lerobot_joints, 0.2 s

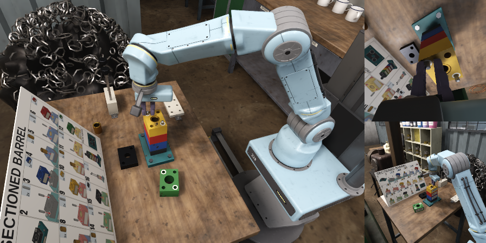R joints 1 32 -24 82 -10 81 56, 590 -160 162, 1 -1 -100, -96 27 -1, 14. Torso joints 398. Base. Camera 702 363 667, -29 -64 -72, -93 35 7
{"j1.pos": 1.5, "j2.pos": 31.9, "j3.pos": -24.2, "j4.pos": 82.1, "j5.pos": -9.7, "j6.pos": 80.8, "j7.pos": 55.6, "grip.pos": 19, "t1.pos": 398.3, "forward.pos": 0.0, "left.pos": 0.0, "turn_left.pos": 0.0}

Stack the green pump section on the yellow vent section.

{"j1.pos": 1.5, "j2.pos": 31.8, "j3.pos": -24.3, "j4.pos": 82.0, "j5.pos": -9.8, "j6.pos": 81.0, "j7.pos": 55.5, "grip.pos": 30, "t1.pos": 398.3, "forward.pos": 0.0, "left.pos": 0.0, "turn_left.pos": 0.0}
